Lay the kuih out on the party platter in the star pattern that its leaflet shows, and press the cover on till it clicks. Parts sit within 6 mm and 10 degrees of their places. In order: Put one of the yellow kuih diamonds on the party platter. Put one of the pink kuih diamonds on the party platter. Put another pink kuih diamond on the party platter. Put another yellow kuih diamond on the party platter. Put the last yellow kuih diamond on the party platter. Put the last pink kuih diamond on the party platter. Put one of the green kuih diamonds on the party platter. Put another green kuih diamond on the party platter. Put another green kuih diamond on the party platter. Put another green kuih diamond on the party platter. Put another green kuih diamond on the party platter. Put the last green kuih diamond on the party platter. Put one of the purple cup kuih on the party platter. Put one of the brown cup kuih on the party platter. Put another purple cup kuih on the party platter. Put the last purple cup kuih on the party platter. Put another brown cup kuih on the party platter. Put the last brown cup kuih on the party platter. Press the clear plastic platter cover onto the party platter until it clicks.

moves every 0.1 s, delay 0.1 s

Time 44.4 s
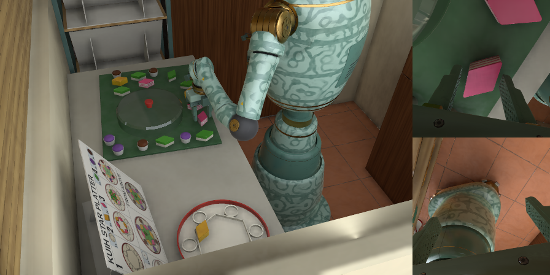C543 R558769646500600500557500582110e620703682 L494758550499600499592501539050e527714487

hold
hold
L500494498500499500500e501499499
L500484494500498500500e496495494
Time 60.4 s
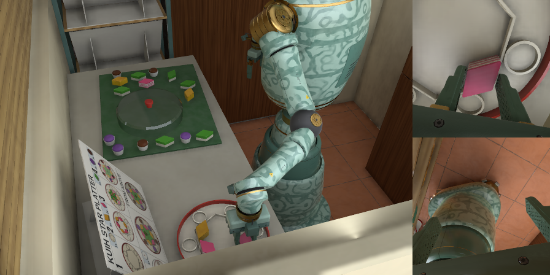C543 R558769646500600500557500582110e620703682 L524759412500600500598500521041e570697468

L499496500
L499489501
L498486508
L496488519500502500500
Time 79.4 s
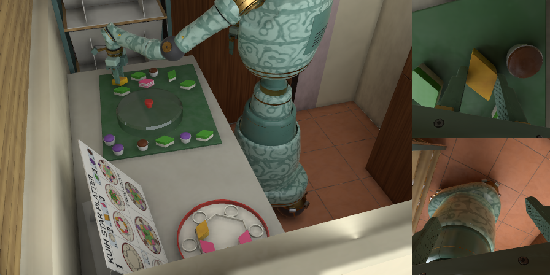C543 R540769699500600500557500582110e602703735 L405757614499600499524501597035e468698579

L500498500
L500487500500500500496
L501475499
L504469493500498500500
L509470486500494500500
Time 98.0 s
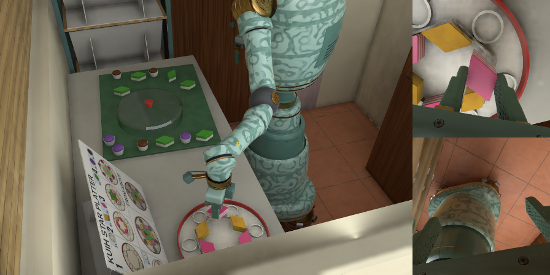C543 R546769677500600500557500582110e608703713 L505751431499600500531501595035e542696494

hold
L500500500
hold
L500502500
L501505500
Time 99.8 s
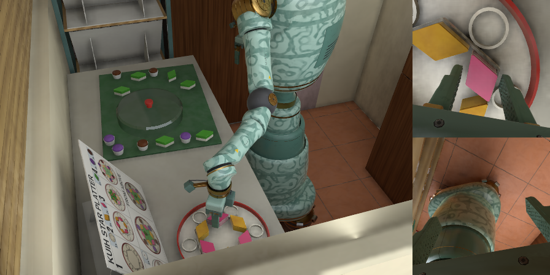C543 R546769677500600500557500582110e608703713 L505759432500600500530500595041e541698495

L500495500
L499487501
L495483509
L488484521500501500500
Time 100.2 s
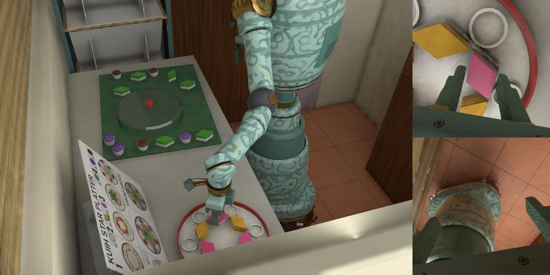C543 R546769677500600500557500582110e608703713 L504754433499600499530501595041e543698495

L480487534500501500509e506517515
L475489543e503519517
L472491546
L471492548
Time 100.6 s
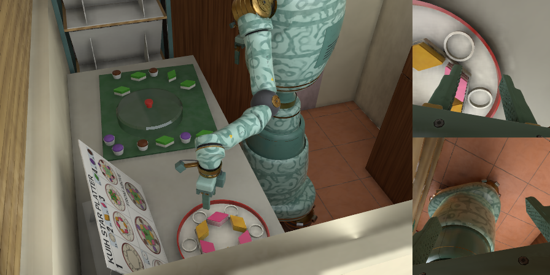C543 R546769677500600500557500582110e608703713 L494749450499600498530502595050e545705502

L471493549502501500500
L472494549e498507507
L472495548e495505505
L471495548501501500500e493502501
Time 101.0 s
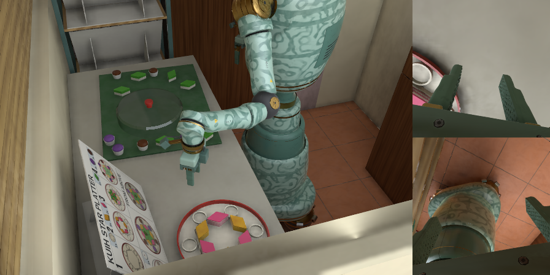C543 R546769677500600500557500582110e608703713 L484747468499600499531502595050e545708506

L471494548e491499498
L471495549e488498496
L471495549502501500500e484497495
L471495548e480497494
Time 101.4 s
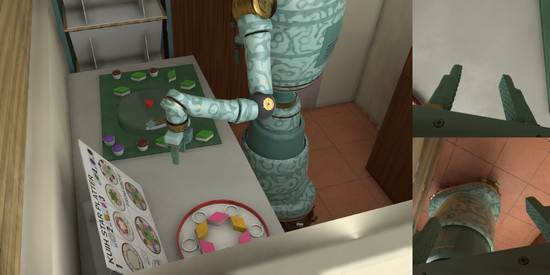C543 R546769677500600500557500582110e608703713 L470744492500600499533501595050e540708504

L471495548501501500500e476496495
L471496549e472496496
L471496549e468495497
L471496549501501500500e465495499
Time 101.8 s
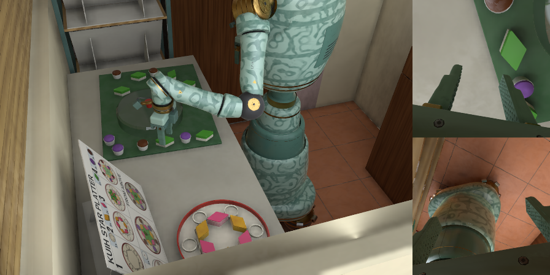C543 R546769677500600500557500582110e608703713 L459742510500600499533501594050e528706502

L471496549e462495503
L471496549e460495507
L471496548501501500500e459495510
L471496549e459496515
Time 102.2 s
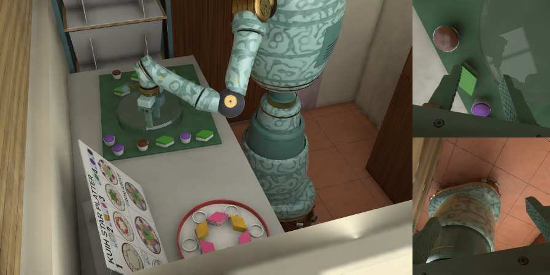C543 R546769677500600500557500582110e608703713 L447741531500600499534501594050e510703505

L472496549501501501500e460497521
L471496549e461498527
L471497549e462500533
L471497549501501500500e465502539
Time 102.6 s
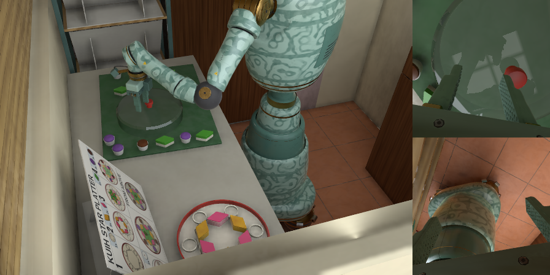C543 R546769677500600500557500582110e608703713 L435740551500600499535501594050e493702516

L471498549e469503544
L471500549501501501500e473502549
L471503549e477501552
L472505549e479498554
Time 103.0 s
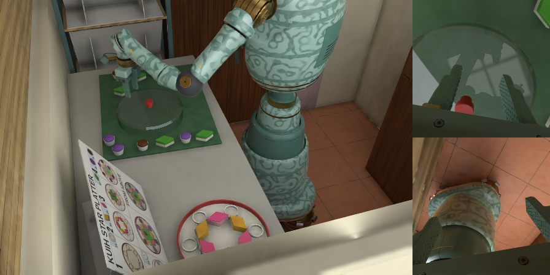C543 R546769677500600500557500582110e608703713 L423740572500600499536500593050e481702537

L473509548
L474513545500501501500
L480516534
L489518519
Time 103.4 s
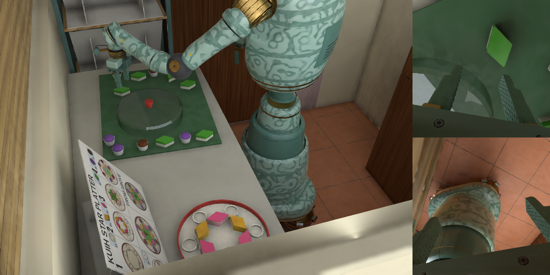C543 R546769677500600500557500582110e608703713 L411745593501600499537500593050e474698558

L496515507
hold
L499501500
hold
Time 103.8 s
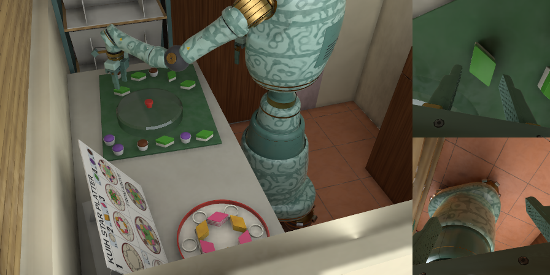C543 R546769677500600500557500582110e608703713 L410749595500600499537501593050e473697560

L500500500
L501505500
L500512501
L500515501500500501500
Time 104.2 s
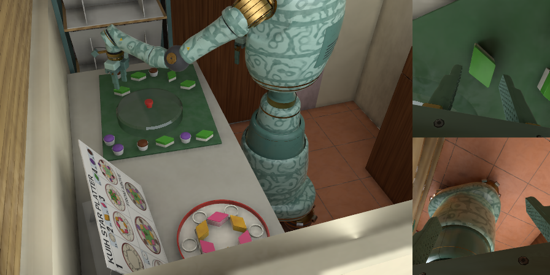C543 R546769677500600500557500582110e608703713 L410751595500600499537501593050e473698560

L500513501
L500509500
hold
hold
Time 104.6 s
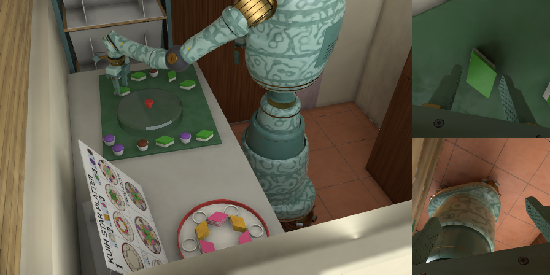C543 R546769677500600500557500582110e608703713 L410756595499600500537501593050e474698561

hold
hold
L501499500500500500482
hold
L500500500
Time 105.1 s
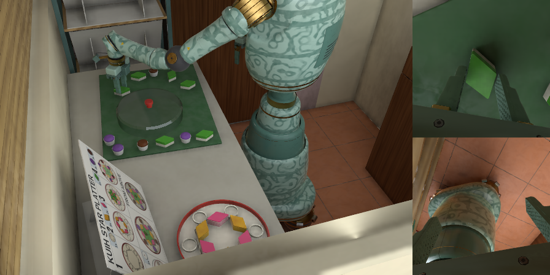C543 R546769677500600500557500582110e608703713 L410756595499600500537501593035e474698561

hold
L501493499
L502482498500498500500
L505470491500496500500
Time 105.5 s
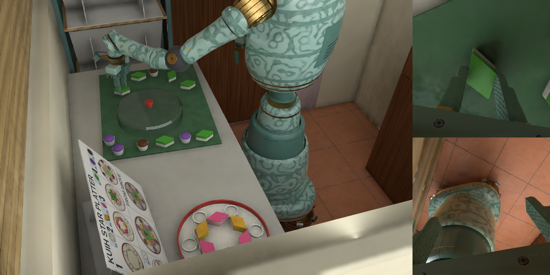C543 R546769677500600500557500582110e608703713 L410752595499600500536501593035e474698560

L511461481500495499500
L517462470500493499500
L522470461500492499500e510506460
L526481456500492499500e511498444
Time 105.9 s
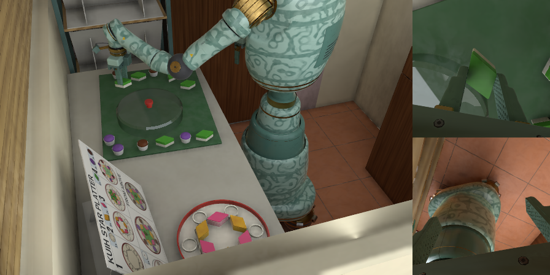C543 R546769677500600500557501582110e608703713 L417737584498600500527501596035e478702547

L528490453500492499500
L530496451500492498500
L530498451500492498500
L529498451500491498500e528492451
